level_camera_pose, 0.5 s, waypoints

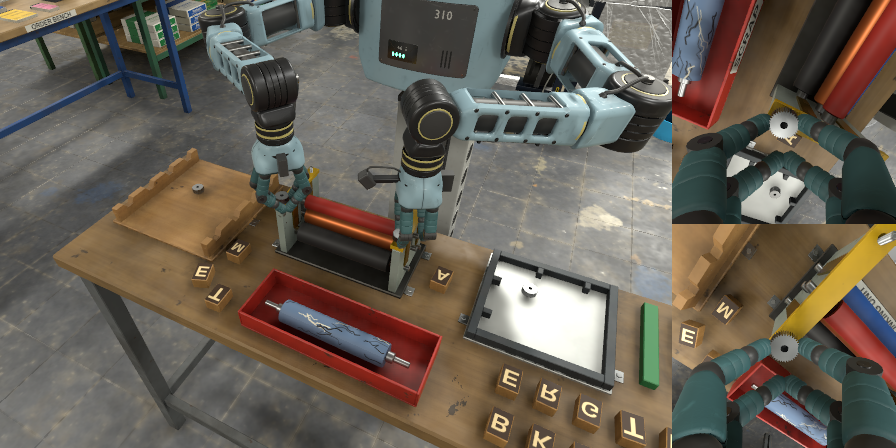R -99 507 617, 0 100 0, 96 0 28, 19, tips 18 -17 131, 19 18 131, -19 6 127, -19 -5 127. L 120 508 532, 0 100 0, 0 0 100, 19, tips 19 18 131, 19 -18 131, -19 -6 127, -19 5 127. Base. Camera 1469, -1 67 74, 100 1 0
R475627404500600500596500528019t500500500i500500500m500500500r500500500 L530627383500600500500500600019t500500500i500500500m500500500r500500500 B500500500

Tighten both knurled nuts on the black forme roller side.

R471627405500600500579500439004t500517494i500477490m500489494r500512493 L528627379500600500581500558005t500485494i500526487m500510495r500490495
